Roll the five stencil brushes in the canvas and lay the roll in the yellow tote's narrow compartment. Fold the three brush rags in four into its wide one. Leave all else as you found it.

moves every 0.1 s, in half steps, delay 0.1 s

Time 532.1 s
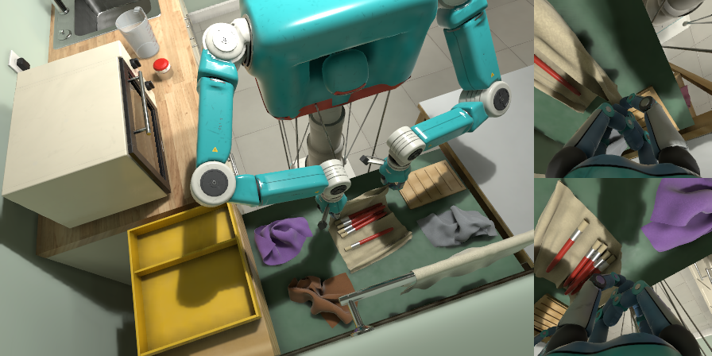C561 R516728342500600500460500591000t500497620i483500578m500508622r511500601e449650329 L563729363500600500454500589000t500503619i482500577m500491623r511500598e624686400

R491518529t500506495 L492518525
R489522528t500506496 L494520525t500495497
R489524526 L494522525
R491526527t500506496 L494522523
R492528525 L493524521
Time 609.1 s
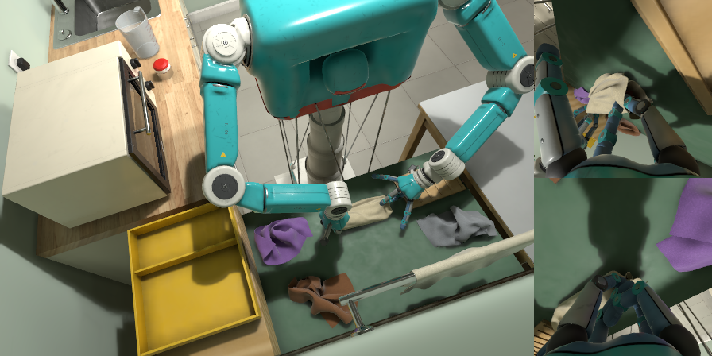C561 R518743334500600500464500593000t500499617i483500578m500511624r511500601e452660333 L561746353431570482566571525000t500506626i592500612m500494628r408500612e644679411

L500498502i495500504r505500504
Li494500504r506500504
Li494500504r506500504
Li494500504r506500504
Li494500503r506500503
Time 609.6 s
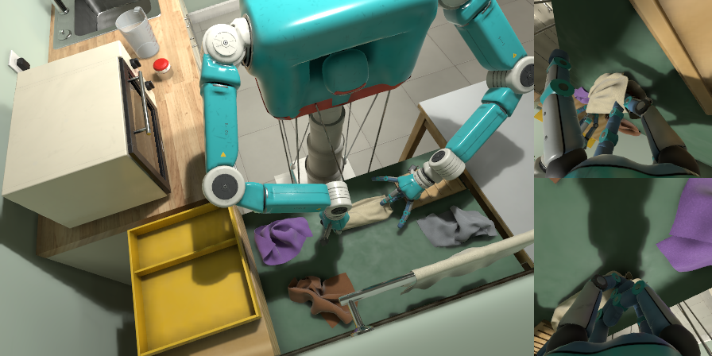C561 R518743334500600500464500593000t500500617i483500578m500511624r511500601e452660333 L561746353431570482566571525000t500506626i584500618m500494628r415500617e644679412

Rt500503498 Lr505500503
hold
Rt500503499 Li496500502r504500502
L500494500i496500502r502500501
L500492500
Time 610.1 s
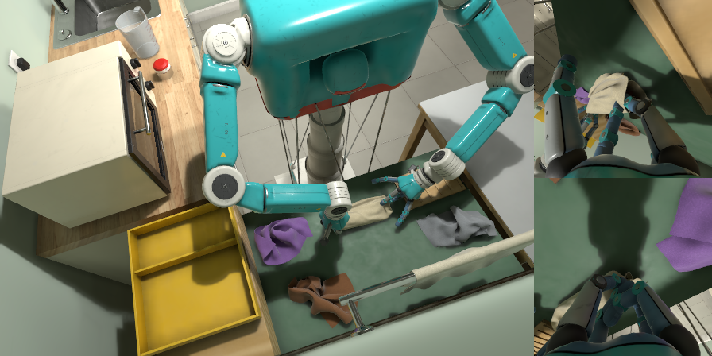C561 R518743334500600500464500593000t500500617i483500578m500511624r511500601e452660333 L561745353431570482566571525000t500506626i577500621m500494628r422500621e644679412

Rt500502499 L498490500r501500500
Rt500503497 L498488500
L500486498r501500500
L500486498r502500501
Rt500504497 L500486498
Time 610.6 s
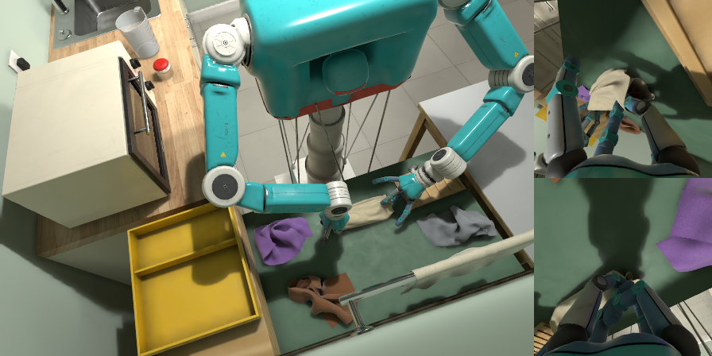C561 R518743334500600500464500593000t500499617i483500578m500511624r511500601e452660333 L561743353431570482566571525000t500506626i575500622m500494628r424500622e645678411

L500486498
L500488500
L500490500
L500492500
hold
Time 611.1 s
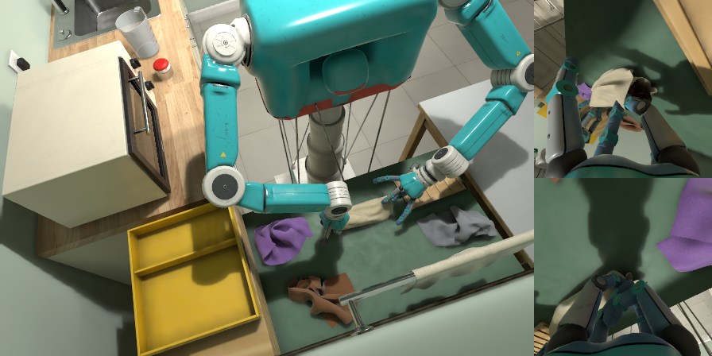C561 R518743334500600500464500593000t500499617i483500578m500511624r511500601e452660333 L561740352431570482566571525000t500506626i575500622m500494628r425500622e645677411

hold
hold
hold
hold
Rt500503498
hold
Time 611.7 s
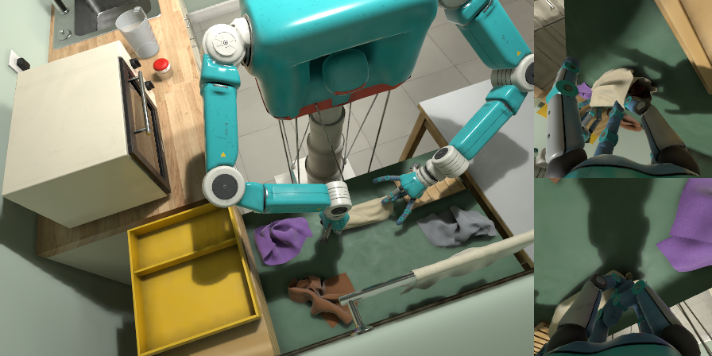C561 R518743334500600500464500593000t500500617i483500578m500511624r511500601e452660333 L561740352431570482566571525000t500506626i575500622m500494628r425500622e645677411

Rt500503499
hold
hold
hold
Rt500504497
hold
hold
hold
hold
Rt500504497
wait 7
Rt500503498
hold
Rt500503499
hold
hold
Rt500502499
Rt500503497
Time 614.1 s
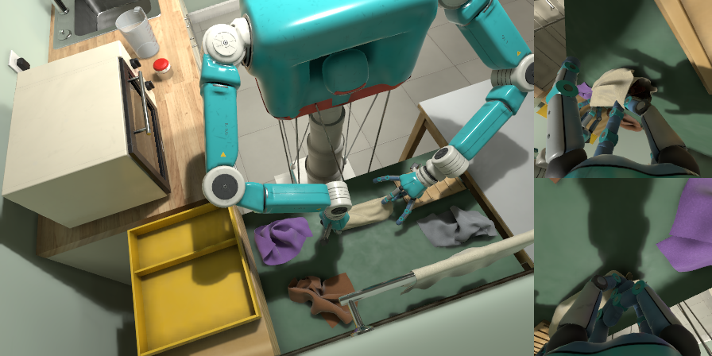C561 R518743334500600500464500593000t500499618i483500578m500511624r511500601e452660333 L561740352431570482566571525000t500506626i575500622m500494628r425500622e645677411

hold
hold
R500494502t500504497 L500494502
R500490502 L500490500
R499488504 L500486500
R499488504 L500484500
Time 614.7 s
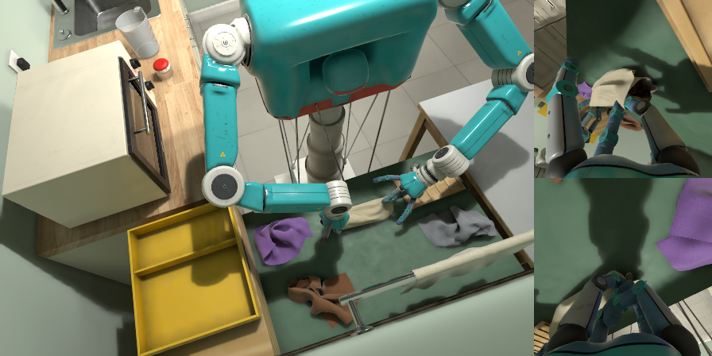C561 R518742334500600500464500593000t500499617i483500578m500511624r511500601e452660333 L561739352432571482566571525000t500506626i575500622m500494628r425500622e646676411

R499486504 L500484500
R499484504 L500482500
R499484504 L500482500
R499484504 L500482500
R499484504 L500484498
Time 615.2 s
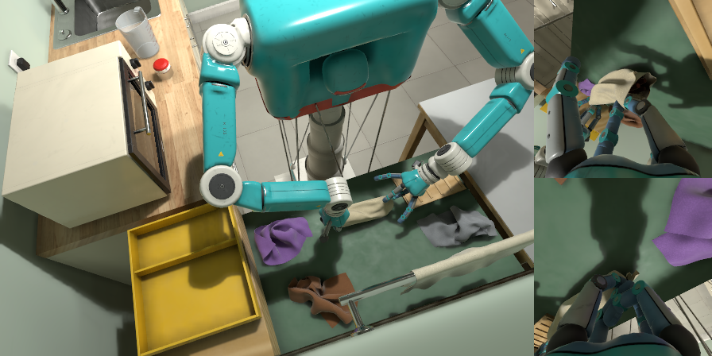C561 R518738335500600500464500593000t500499617i483500578m500511624r511500601e451658332 L561735352432571482566571525000t500506626i575500622m500494628r425500622e647674410

R499486504 L500486498
R500488502t500503498 L500486500
R500490502 L500488500
R500492502t500503499 L500492500
hold
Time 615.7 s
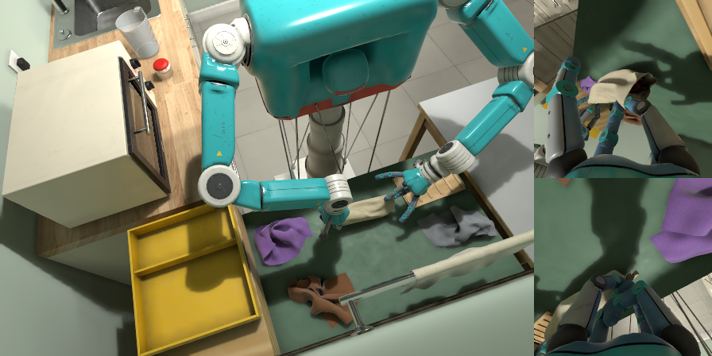C561 R518736335500600500464500593000t500499617i483500578m500511624r511500601e450657332 L562733351432571482566571525000t500506626i575500622m500494628r425500622e648673410

L498496501
hold
Rt500504497
hold
hold
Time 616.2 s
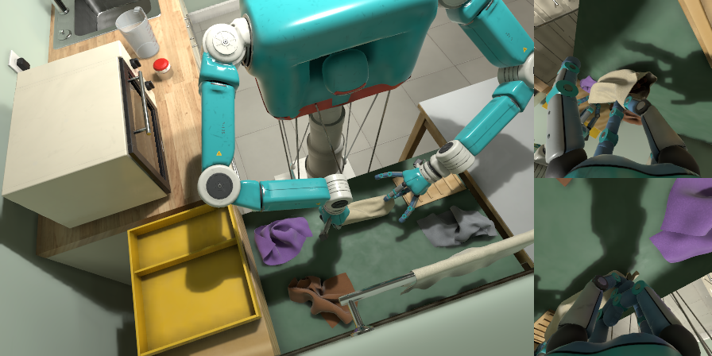C561 R518736335500600500464500593000t500499617i483500578m500511624r511500601e450657332 L561732351432571482566571525000t500506626i575500622m500494628r425500622e648673410

hold
R499502504 L500500502
R499508506t500504497 L499502504
R498510508 L500502506
R498510510 L499502506
R498512510 L499502506
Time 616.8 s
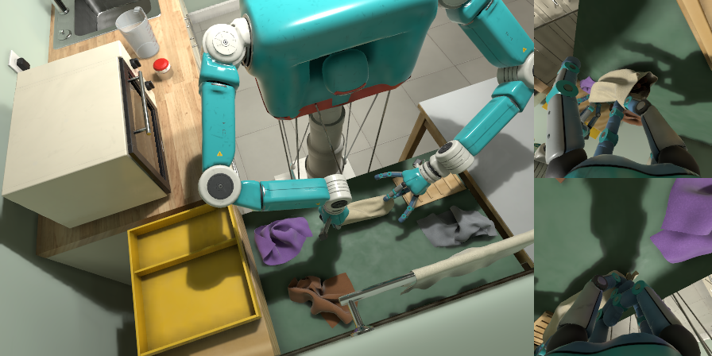C561 R518738336500600500464500593000t500499617i483500578m500511624r511500601e450658332 L562733352432571482566571525000t500506626i575500622m500494628r425500622e648674410

R497514512 L498502508
R497514514 L498502510
R497512514 L497502512
R496512515 L497500514
R496514517t500503498 L497500514
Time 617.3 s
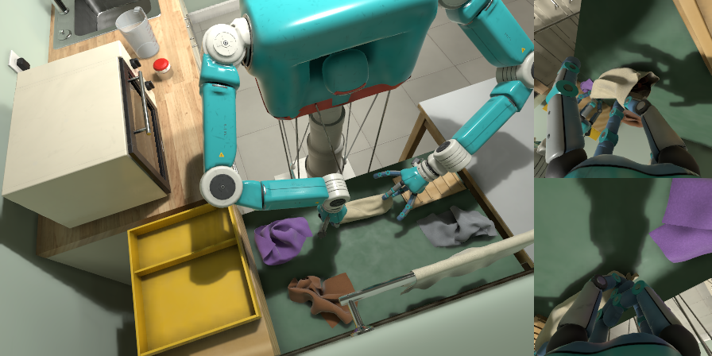C561 R517742339500600500464500593000t500500617i483500578m500511624r511500601e450661334 L561735354431571482566571525000t500506626i575500622m500494628r425500622e648674412

R496514517 L497500514
R496512517t500503499 L496498515
R496510517 L497498514
R496508515 L497498514
R494508515t500502499 L497496512
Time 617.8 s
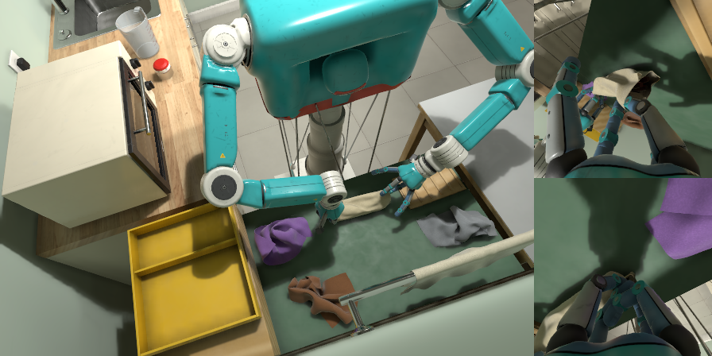C561 R516746343500600500464500593000t500500618i483500578m500511624r511500601e450664335 L560735357432571482566571525000t500506626i575500622m500494628r425500622e648675414

R495506513t500503497 L497496512
R497506512 L498496510
R497504512 L498496510
R498502508t500504497
hold
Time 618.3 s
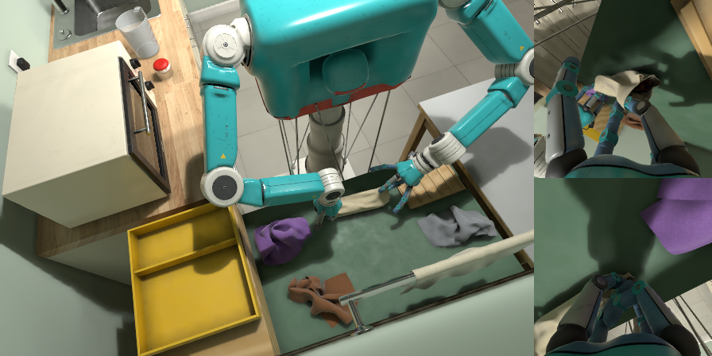C561 R515748347500600500464500593000t500499617i483500578m500511624r511500601e449666336 L559734360431570482566571525000t500506626i575500622m500494628r425500622e649675415

hold
hold
hold
hold
hold
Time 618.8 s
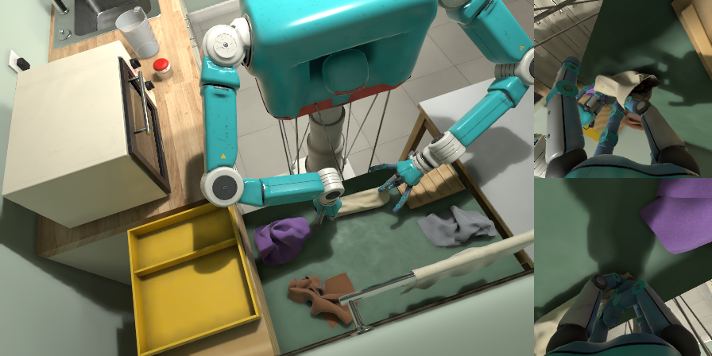C561 R515749347500600500464500593000t500499617i483500578m500511624r511500601e449666336 L559735360432571482566571525000t500506626i575500622m500494628r425500622e649675415

hold
hold
hold
Rt500504498
Rt500503498
Rt500496502m500499498
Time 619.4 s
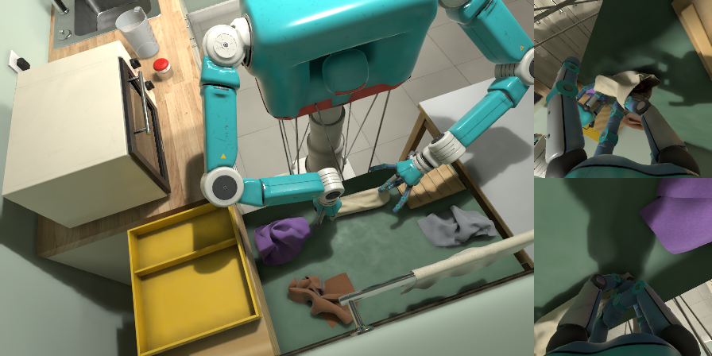C561 R515749347500600500464500593000t500500617i483500578m500511624r511500601e449666336 L559734360432571482566571525000t500506626i575500622m500494628r425500622e649675415

Rt500492502m500506500
hold
Rt500494502m500506500
Rm500506499
Rm500506499
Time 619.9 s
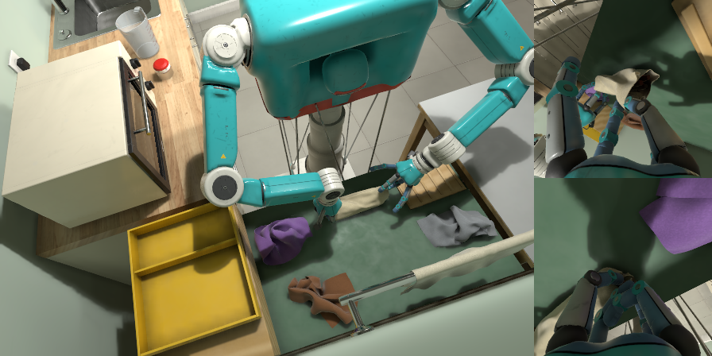C561 R515749347500600500464500593012t500491620i483500578m500517623r511500601e449666336 L559734360432571482566571525000t500506626i575500622m500494628r425500622e649675415

Rt500499501m500507500
Rt500498501m500509501
Rm500508501
Rt500499501
hold
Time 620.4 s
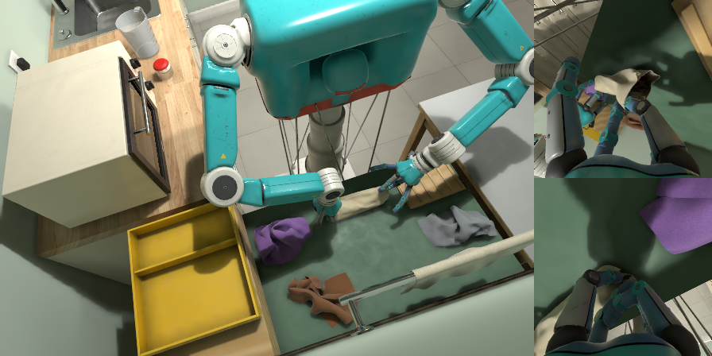C561 R515749347500600500464500593025t500489621i483500578m500527623r511500601e449666336 L559734360432571482566571525000t500506626i575500622m500494628r425500622e649675415

hold
hold
R500496502
R496492501
R492486498t500499501
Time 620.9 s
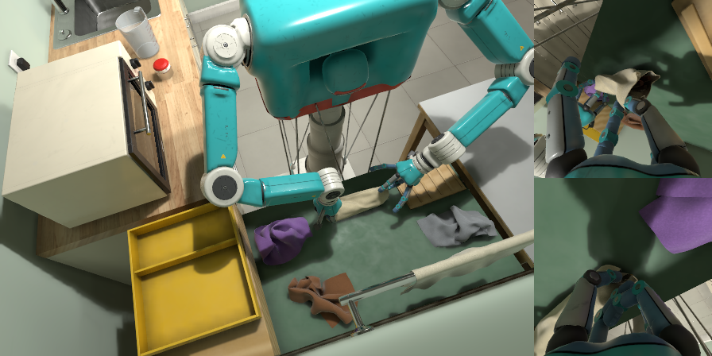C561 R514748347500600500464500593026t500489622i483500578m500528623r511500601e449666336 L559735360431570482566571525000t500506626i575500622m500494628r425500622e649675415

R492480498
R496476501500502500500
R500470502500510500500
R504466501500516500500
R511464505500524500500
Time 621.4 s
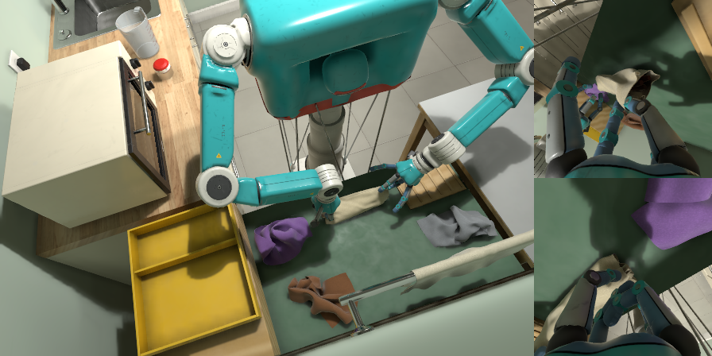C561 R514741346500600500470500596027t500488623i483500578m500528623r511500601e447663335 L559734360432570482566571525000t500506626i575500622m500494628r425500622e649675415

R516464508500528500500
R522466510500526500500
R520470509502522500500
R513482505502512500500
R504492501500504500500
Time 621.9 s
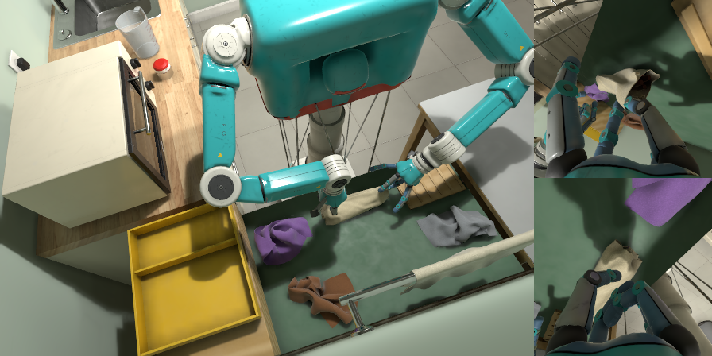C561 R519734348500600500491500600027t500488623i483500578m500528623r511500601e450662334 L559735360431570482566571525000t500506626i575500622m500494628r425500622e649675415

hold
hold
hold
hold
Rt500489500i528500539m500496500r469500520
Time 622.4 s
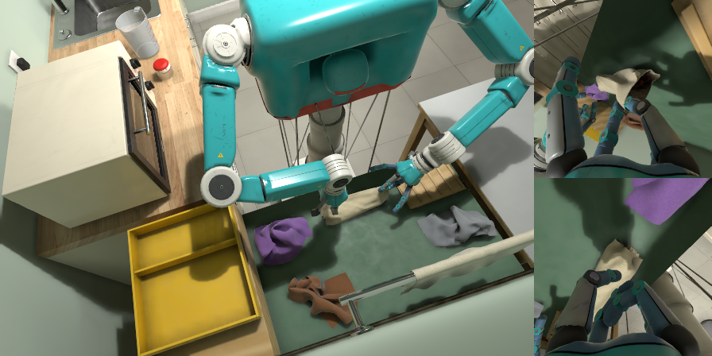C561 R519734348500600500491500600027t500488623i483500578m500528623r511500601e450662334 L559735360432571482566571525000t500506626i575500622m500494628r425500622e649675415

R500498502t500484501i542500543m500504500r463500520
Rt500478501i556500540m500513500r456500518
Rt500476501i552500520m500522500r462500507
Rt500472500i542500506m500527500r463500503
Rt500469499i535500501m500526499r468500500
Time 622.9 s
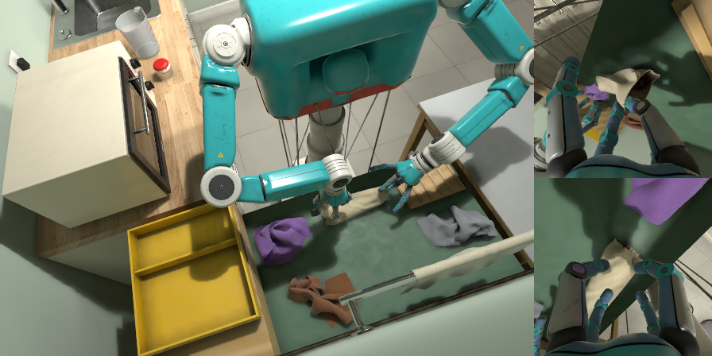C561 R519734348500600500491500600073t500458624i541500624m500545624r459500624e450662334 L559734360432571482566571525000t500506626i575500622m500494628r425500622e649675415

Rt500468499i532500499m500528499r468500499
Rt500480500
hold
Rt500497499
Rt500503499i496500500m500496500r504500500
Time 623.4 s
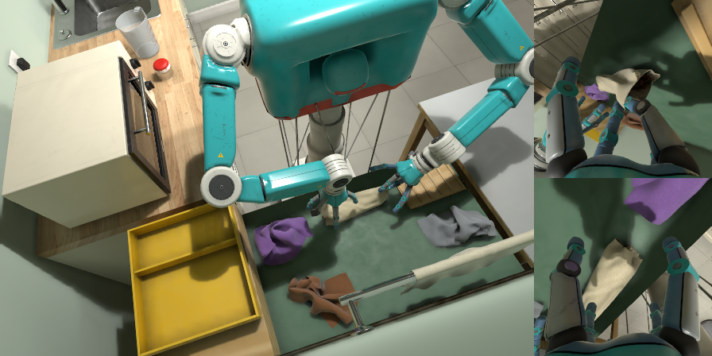C561 R519734348500600500491500600126t500428624i573500623m500573623r427500623e450662334 L559735360432571482566571525000t500506626i575500622m500494628r425500622e649675415

R507498504500508500500t500511499i488500500m500488500r513500500
R517496506500518500500t500512500i488500500m500488500
R523496508500524500500t500511500i489500500m500489500r511500500
R527496509500528500500t500500501i498500501m500498501r502500501
R528496511500532500500t500503501i492500501m500492501r508500501
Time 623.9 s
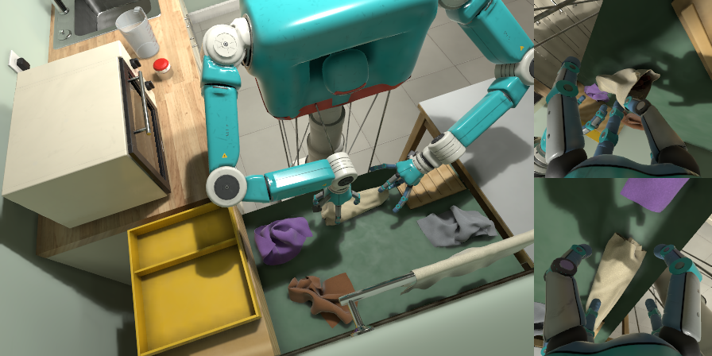C561 R523733350500600500509500600105t500441624i559500624m500559624r441500623e454665335 L559735360432571482566571525000t500506626i575500622m500494628r425500622e649675415

R532496512500534500500t500498500i498500500m500498500r502500500
R534496513500534500500t500501499i498500499m500498499
R534496511500534500500t500502499
R530496510500534500500t500503500i497500500m500497500r504500500
R526496511498530500500t500502500i501500500m500500499r499500500
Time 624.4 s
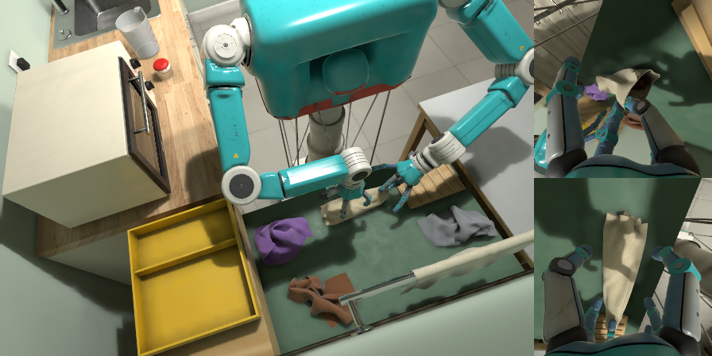C561 R533733353500600500543500590100t500442624i556500623m500556623r445500624e462670339 L559735360432571482566571525000t500506626i575500622m500494628r425500622e649675415

R525496508498526500500t500501500
R521496507500522500500m500502500
R511496505500512500500
R503498503500504500500
hold
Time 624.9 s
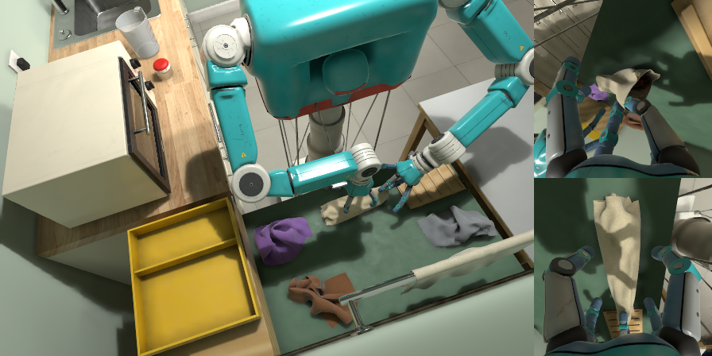C561 R537733354500600500555500584101t500443623i557500624m500557623r443500624e466672341 L559734360432571482566571525000t500506626i575500622m500494628r425500622e649675415

hold
hold
hold
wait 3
R500500500t500498500i502500500m500502500r498500500 L500496502
R502504499t500493500i507500500m500507500r493500500 L500494502
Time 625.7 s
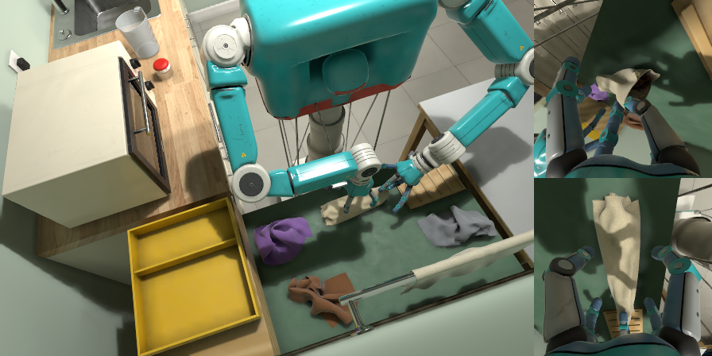C561 R537733354500600500555500584101t500443623i557500624m500557623r443500624e466672341 L559734360431570482566571525000t500506626i575500622m500494628r425500622e649675415

R504508499m500506500 L500492500
R502510499 L500492500
R502512499 L500492500
R502514500 L500492502
R502518500 L498490501
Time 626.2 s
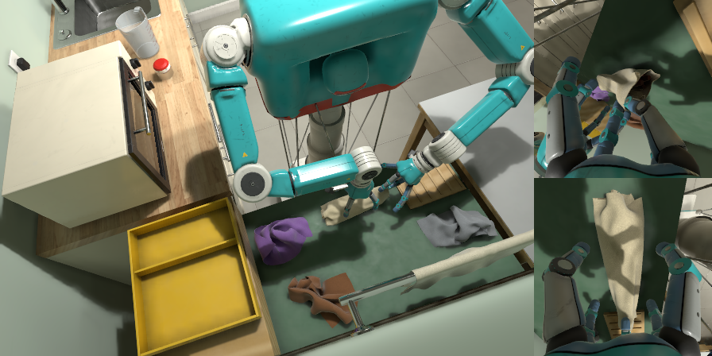C561 R538736353500600500555500584114t500436624i564500624m500563623r437500624e467673342 L559733360432571482566571525000t500506626i575500622m500494628r425500622e649675415

R500520500 L498488501
R500522502 L498488500
R500524502 L498488500
R500526500 L498488501
R500526500 L498488501
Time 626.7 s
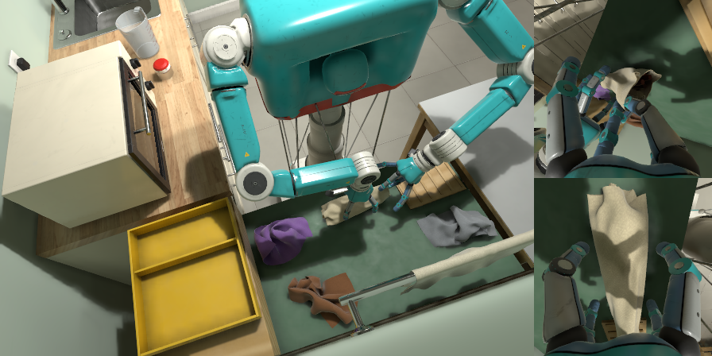C561 R538743353500600500555500584114t500436623i564500624m500563623r437500624e468675344 L559731360432571482566571525000t500506626i575500622m500494628r425500622e649674415

R500526502 L498490500
R500524502 L498490500
R500522500 L500490502
R500518500 L500492502
R500510502
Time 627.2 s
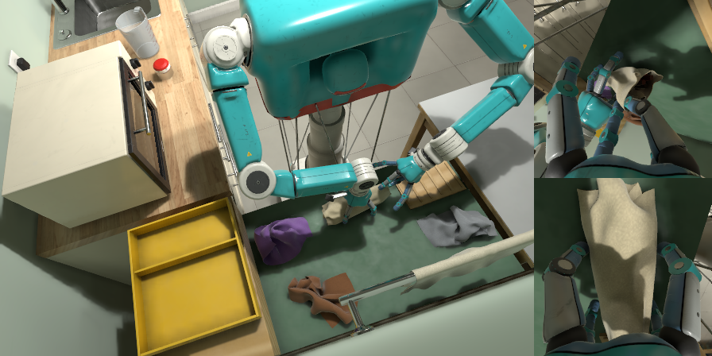C561 R538750353500600500555500584114t500436623i564500624m500563623r437500624e469678346 L559729360432571482566571525000t500506626i575500622m500494628r425500622e650674414

hold
hold
L500496502
hold
hold
hold
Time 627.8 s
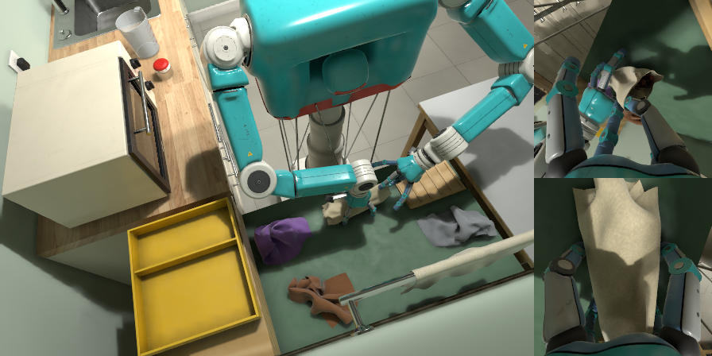C561 R538751353500600500555500584114t500436623i564500624m500563623r437500624e469678346 L558728360432571482566571525000t500506626i575500622m500494628r425500622e650673414

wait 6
Rt500501500
Rt500510500i492500500m500491500r508500500
Rt500512500i489500500m500489500r510500500
Rt500511500m500489500r510500500
Rt500506500i490500500m500489500r510500500
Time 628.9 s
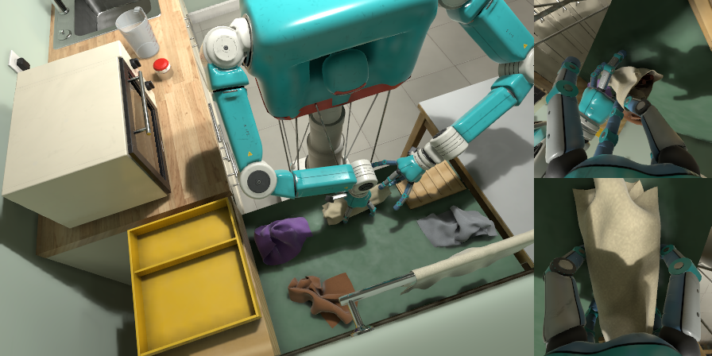C561 R538751353500600500555500584097t500445624i556500624m500555623r444500624e469678346 L558728360432571482566571525000t500506626i575500622m500494628r425500622e650673414

Rt500504500i489500500m500489500r510500500
Rt500503500i489500500m500489500r510500500
Rt500505500i489500500m500488500r511500500
Rt500507500i489500500m500495500r511500500
Rt500508500i495500500m500495500r505500500
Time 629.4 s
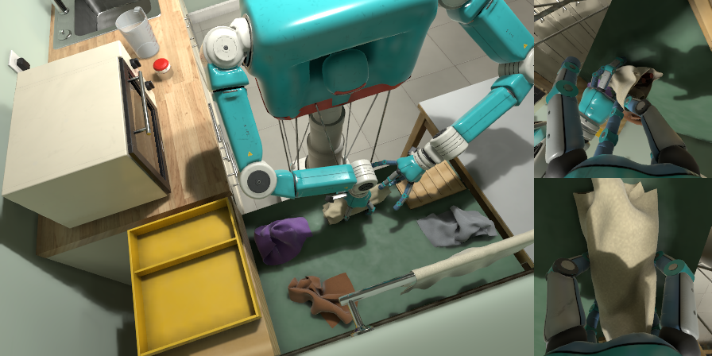C561 R538751353500600500555500584075t500452624i542500624m500540623r457500624e469678346 L558728360432571482566571525000t500506626i575500622m500494628r425500622e650673414

Rt500509500i495500500m500496500r505500500
Rt500501499i496500499m500496499r504500499
Rt500504499i489500498m500489498r512500498
Rt500508498i483500496m500484496r517500496
Rt500510498i484500496m500485496r516500496
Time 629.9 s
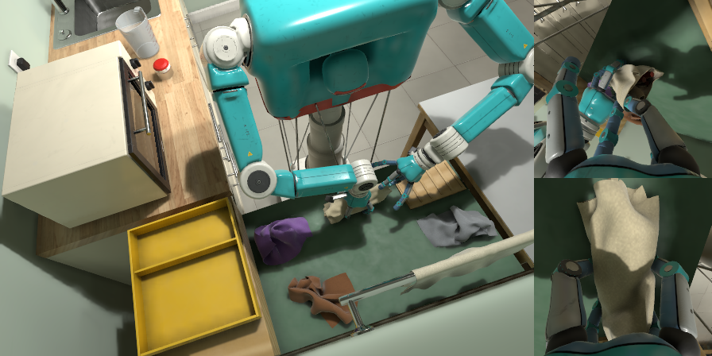C561 R538751353500600500555500584060t500459623i533500623m500533622r468500623e469678346 L558728360432571482566571525000t500506626i575500622m500494628r425500622e650673414

Rt500510499i487500497m500488497r513500497
Ri493500499m500494500r506500499
R501496502t500502501i498500501m500499502r501500501
Rt500501500
Rt500500501r499500502
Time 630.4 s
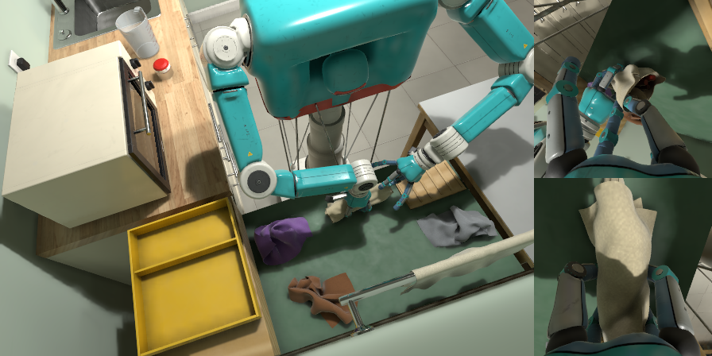C561 R538751353500600500555500584037t500469622i521500621m500520621r480500621e469678346 L558728360432571482566571525000t500506626i575500622m500494628r425500622e650673414

R502498500i500500501m500501501r499500501
Ri501500501m500501501r499500501
R501498502
hold
R501498502r499500501
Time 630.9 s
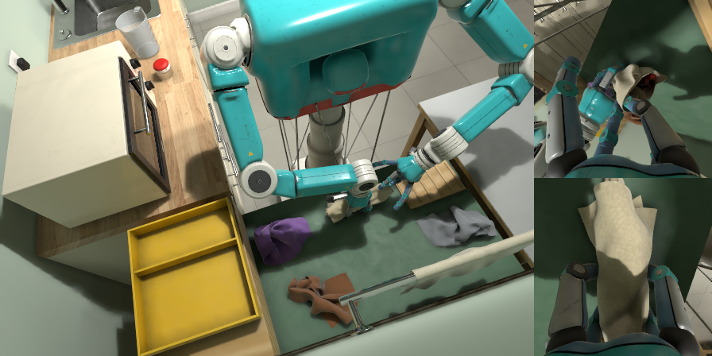C561 R538751353500600500555500584039t500469623i522500622m500522622r479500622e469678347 L558728360432571482566571525000t500506626i575500622m500494628r425500622e650673414

hold
R501496502m500501500
hold
hold
hold
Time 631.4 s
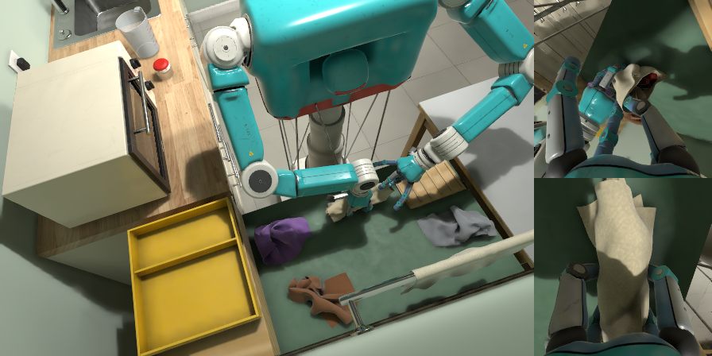C561 R539751353500600500555500584040t500469623i523500622m500522622r478500623e470678347 L558728360432571482566571525000t500506626i575500622m500494628r425500622e650673414

hold
R501498502
hold
hold
hold
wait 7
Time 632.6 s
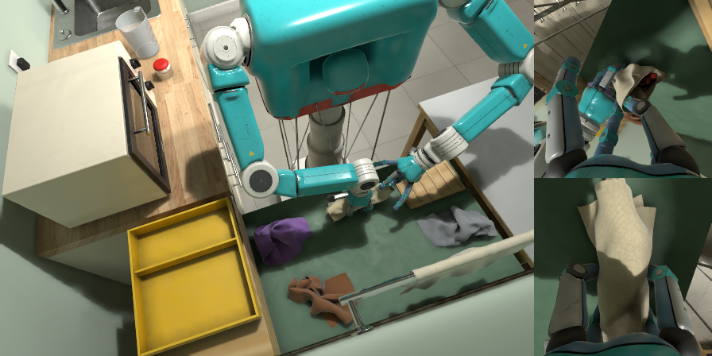C561 R539751354500600500555500584040t500469623i523500622m500523622r478500623e470678347 L558728360432571482566571525000t500506626i575500622m500494628r425500622e650673414

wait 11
L500500502
Lt500483489i504500498m500525484r496500498
L500500502t500498495i512500494m500505495r488500494
L500500500t500509497i515500491m500491495r484500491
Lt500513498i513500492m500485497r487500492
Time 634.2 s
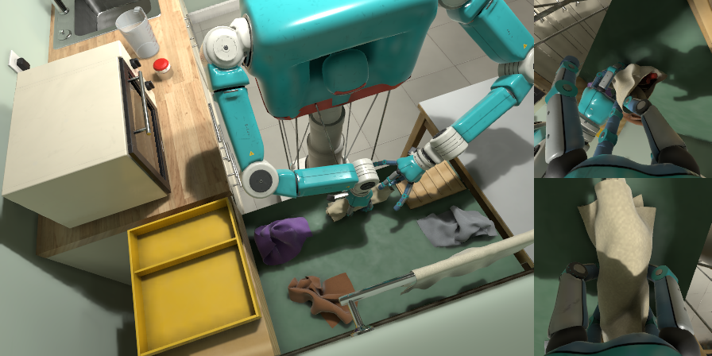C561 R539751354500600500555500584040t500469623i523500622m500523622r478500623e470678347 L558729360432571482566571525000t500507624i582500619m500494627r418500619e650674414

L500500502t500513499m500484496r492500494
L500502502t500507500i505500496m500490499
L503502503t500501500m500497499r497500497
L510500502i503500497m500501501r497500497
L517498504i503500497
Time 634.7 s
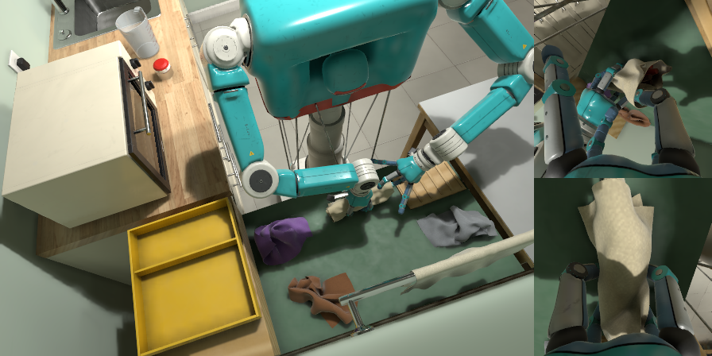C561 R539751354500600500555500584040t500469623i523500622m500523622r478500623e470678347 L559730360431570482566571525024t500518623i591500613m500481623r410500613e650673415

L525498506i505500495
L533496507
L537496508i505500495
L539496510
L537492509501500496500
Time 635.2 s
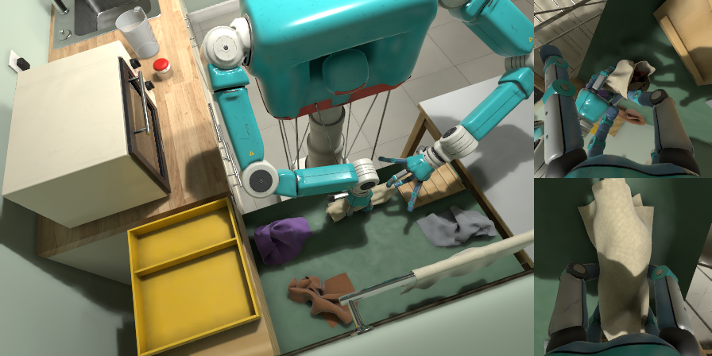C561 R539751354500600500555500584040t500469623i523500622m500523622r478500623e470678347 L568730361432571482566571525022t500518623i592500612m500482623r410500614e655669419

L533490507502500490500
L530484504503500486500
L529478501504500485500
L526474503504500483500
L522474502504500485500
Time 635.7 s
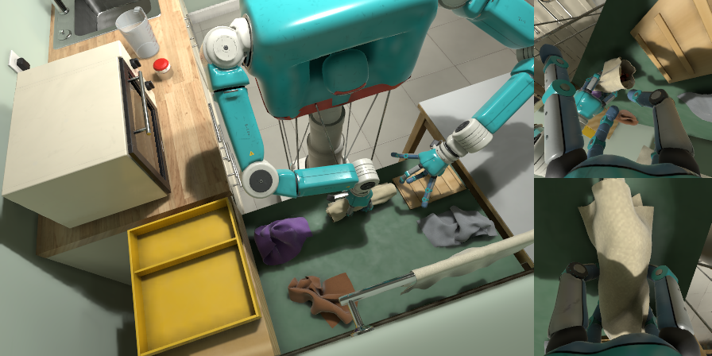C561 R539751354500600500555500584040t500469623i523500622m500523622r478500623e470678347 L577726363440578484573562527022t500518623i592500612m500483623r410500614e659662419

L514484502
hold
hold
hold
L500496500500500498500
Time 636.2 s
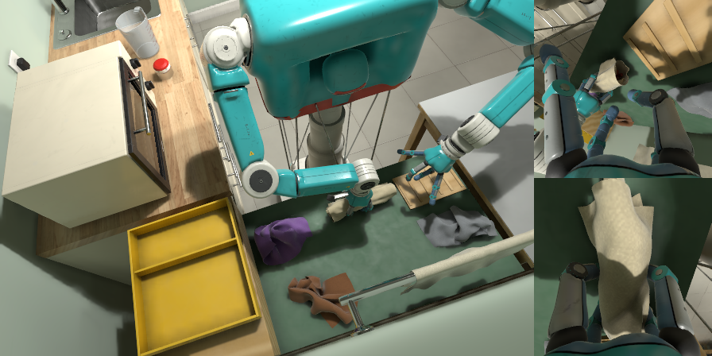C561 R539751354500600500555500584040t500469623i523500622m500523622r478500623e470678347 L579724363444581485576558528022t500518623i592500612m500483623r410500614e660660419

hold
L500498502
hold
hold
hold
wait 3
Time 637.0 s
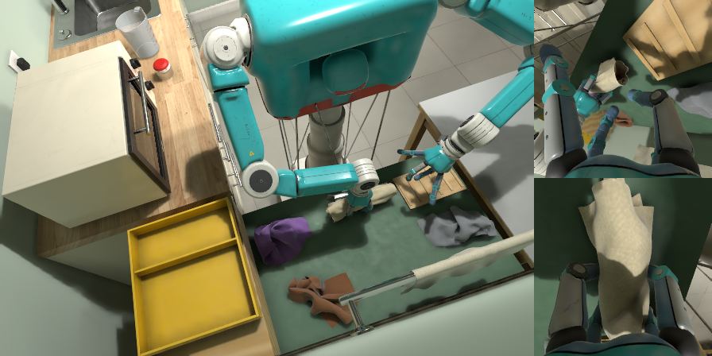C561 R539751354500600500555500584040t500469623i523500622m500523622r478500623e470678347 L579724363445582485577557528022t500518623i592500612m500483623r410500614e660660418

hold
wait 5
R500496500
R500492500
R498488500
R498486501
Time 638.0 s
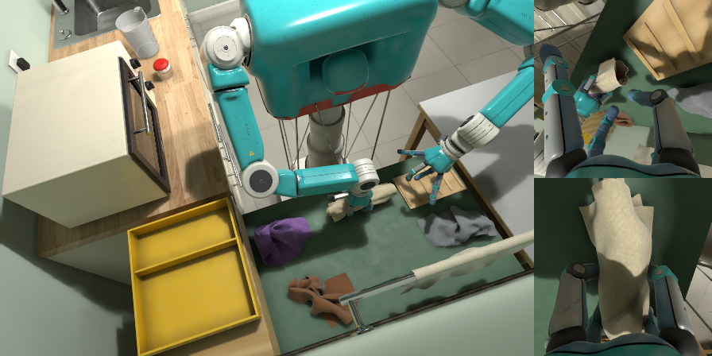C561 R539751353500600500555500584040t500469623i523500622m500523622r478500623e470678346 L579724363445582485577557528022t500518623i592500612m500483623r410500614e660660418

R500484502
R500480502
R500478500
R500478500
R500480500
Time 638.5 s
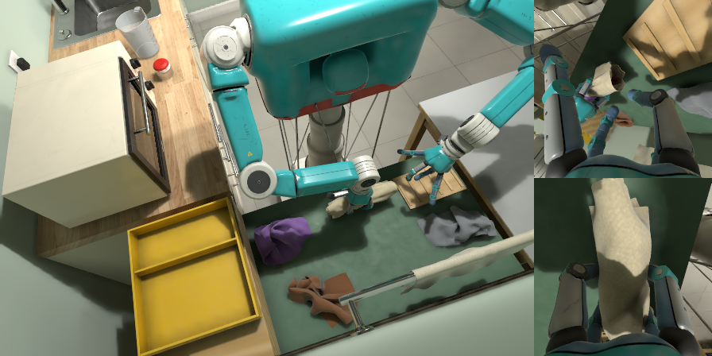C561 R539746353500600500555500584040t500469623i523500622m500523622r478500623e469676345 L579724363445582485577557528022t500518623i592500612m500483623r410500614e660660418

R500482500
R500482502
R498484501
R498488501
R500492502
